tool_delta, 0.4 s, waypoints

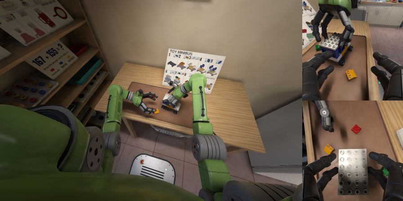R 128 592 426, -43 88 22, 45 0 89, 69, tips 18 -42 145, 18 43 145, -18 40 145, -18 -40 145. L 19 582 366, 91 41 -11, -12 0 -99, 87, tips 18 52 147, 18 -52 147, -18 -52 147, -18 52 147. Base. Head 15 56. Camera 697, 0 83 56, 100 0 0

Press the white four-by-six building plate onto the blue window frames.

R500500498500501500499t500500500i500500500m500502500r500498500 L499500499499499500501t500500500i500500500m500500500r500500500 B499500500
